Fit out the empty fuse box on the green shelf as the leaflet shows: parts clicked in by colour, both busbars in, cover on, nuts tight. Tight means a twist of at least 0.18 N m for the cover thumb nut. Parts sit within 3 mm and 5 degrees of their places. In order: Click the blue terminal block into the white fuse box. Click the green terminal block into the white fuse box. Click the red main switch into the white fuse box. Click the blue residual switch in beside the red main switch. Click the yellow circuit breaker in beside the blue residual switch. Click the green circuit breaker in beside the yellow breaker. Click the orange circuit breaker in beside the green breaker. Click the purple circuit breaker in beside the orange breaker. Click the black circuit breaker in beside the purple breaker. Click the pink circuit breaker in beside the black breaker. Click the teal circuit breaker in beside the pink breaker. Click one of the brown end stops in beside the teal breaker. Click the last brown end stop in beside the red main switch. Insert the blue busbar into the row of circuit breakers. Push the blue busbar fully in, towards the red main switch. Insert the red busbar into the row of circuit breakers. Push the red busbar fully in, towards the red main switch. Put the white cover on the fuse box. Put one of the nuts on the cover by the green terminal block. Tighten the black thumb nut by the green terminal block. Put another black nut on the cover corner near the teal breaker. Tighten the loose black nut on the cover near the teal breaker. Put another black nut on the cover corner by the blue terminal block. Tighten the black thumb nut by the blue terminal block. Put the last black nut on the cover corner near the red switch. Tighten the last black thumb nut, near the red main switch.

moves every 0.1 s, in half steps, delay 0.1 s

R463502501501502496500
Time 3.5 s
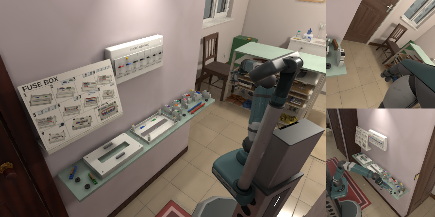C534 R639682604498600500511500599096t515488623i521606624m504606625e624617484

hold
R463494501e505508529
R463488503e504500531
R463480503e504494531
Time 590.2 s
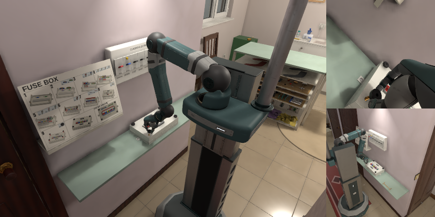C534 R483712499497600506423494563010t516530624i516564626m507545562e490576493

R477512473
R478510475
R480508476
R480508476
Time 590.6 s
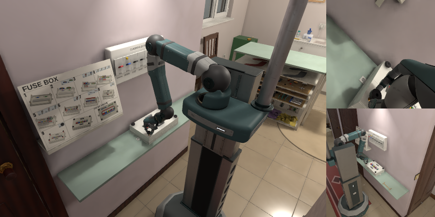C534 R483714499497600506423494563010t516530624i516564626m507545562e489579493

R478508475
hold
R478506475
hold
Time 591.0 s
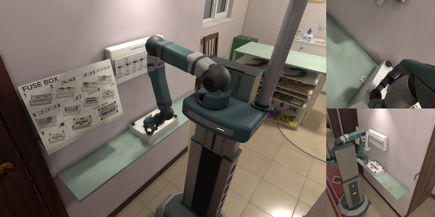C534 R483715498497600506423494563010t516530624i516564626m507545562e489580493

hold
hold
R480506478
R480508478
R480508476
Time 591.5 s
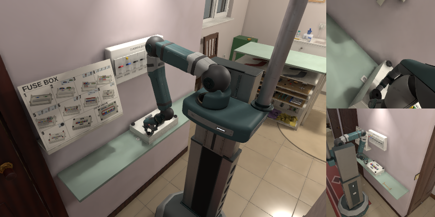C534 R483716498497600506423494563010t516530624i516564626m507545562e489581493

R480506476500504500500
R480504478489520506500
R481502480477536512500
R483502482476544518500
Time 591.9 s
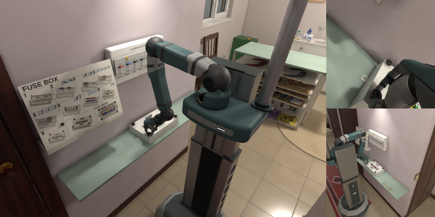C534 R483716498495600502426495567010t515530624i516564626m507545562e489581493

R485504481479544522500
R486504479483542525500
R486504479487538524500
R484504479493524515500
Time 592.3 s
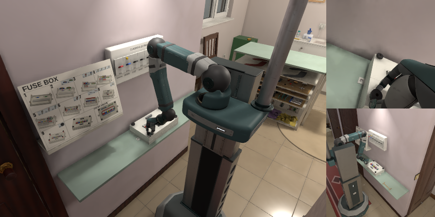C534 R483716499477597490451498587010t515530624i516564626m507545562e491584496

hold
hold
Rt503511497i501488496
Rt501504499i500496499
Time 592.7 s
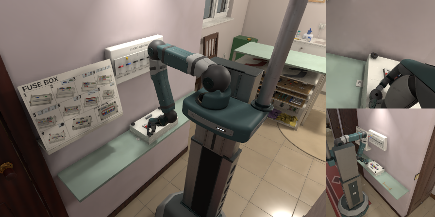C534 R483717499469595489460498592010t515530624i516564626m507545562e491586496

Rt500499500i500501500
Rt500497500i501503500
Rt500495500i501505500
Rt500492500i500508500m500499505
